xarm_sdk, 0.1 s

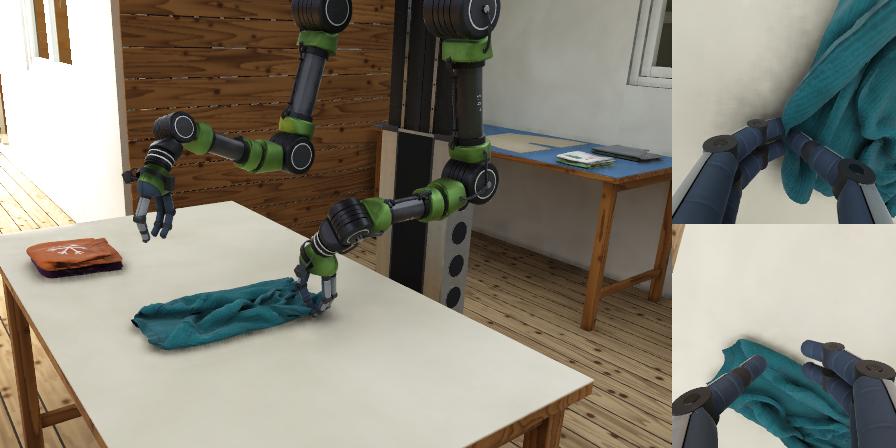R 597 -178 163, 9 0 -100, -87 -49 -8, 32, tips 0 -25 145, 12 24 147, -12 24 147. L 362 104 18, 0 -7 -100, 23 -97 7, 0, tips 0 11 146, 12 -6 147, -12 -4 147. Base. Camera 1194 1069 609, -65 -70 -30, -74 67 3
right.set_servo_cartesian([597.3, -178.3, 162.8, -175.4, -2.9, -60.5])
right.set_gripper_position(215)
right.move_thumb(0.0, -25.0, 145.5)
right.move_index(11.5, 24.0, 146.6)
right.move_middle(-11.5, 23.8, 146.8)
left.set_servo_cartesian([361.9, 104.2, 17.8, 176.0, 1.1, 13.3])
left.set_gripper_position(0)
left.move_thumb(0.0, 10.6, 145.8)
left.move_index(11.5, -6.1, 147.1)
left.move_middle(-11.5, -4.2, 147.4)
base.move(0.0, 0.0, 0.0)

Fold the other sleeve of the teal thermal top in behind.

right.set_servo_cartesian([597.3, -178.0, 162.9, -175.5, -2.9, -60.5])
right.move_thumb(0.0, -25.0, 145.1)
right.move_index(11.5, 24.2, 146.9)
right.move_middle(-11.5, 24.3, 147.3)
left.set_servo_cartesian([361.4, 107.8, 19.4, 175.8, 1.1, 12.0])
left.set_gripper_position(1)
left.move_thumb(0.0, -15.5, 131.3)
left.move_index(11.5, 13.9, 136.3)
left.move_middle(-11.5, 17.5, 135.7)
base.move(0.1, 0.0, 0.0)
